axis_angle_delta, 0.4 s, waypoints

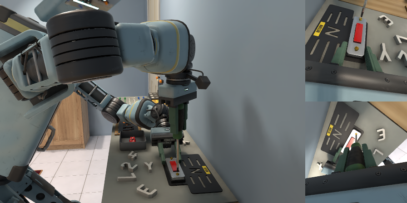R 445 -319 165, 1 1 -100, -80 -60 -2, 29. L 458 -214 20, -10 -86 -50, -99 12 -1, 42. Base. Camera 235 -927 381, 22 95 -22, 97 -23 -1

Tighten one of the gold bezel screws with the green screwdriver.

right position: 0.1 0.2 0.0; rotation: -0.01 -0.01 1.00 48.7; gripper: 0.0
left position: 0.0 0.0 0.0; gripper: 3.0
base: 0.0 0.0 0.0
